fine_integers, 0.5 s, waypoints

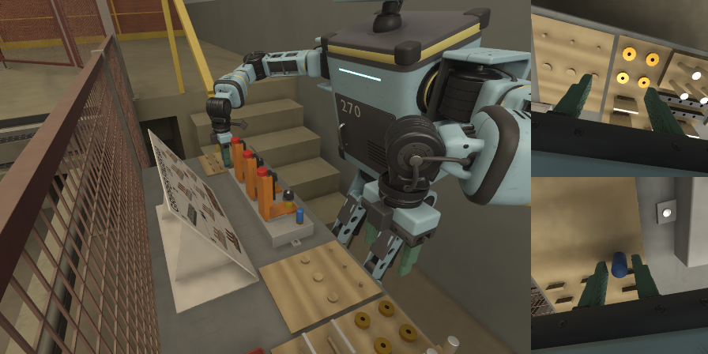R 453 -331 32, -1 1 -100, 0 100 1, 32. L 357 395 162, -1 0 -100, 0 100 0, 70. Base. Camera 683 643 546, -32 -79 -52, -92 40 -4
45291,-33118,3153,73,-31360,-90,3221,35697,39457,16188,-35,-31268,3,6980,0,0,0

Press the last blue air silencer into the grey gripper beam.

45266,-33109,3066,73,-31379,-102,234,35686,39470,16190,-34,-31270,5,6980,-3,16,4
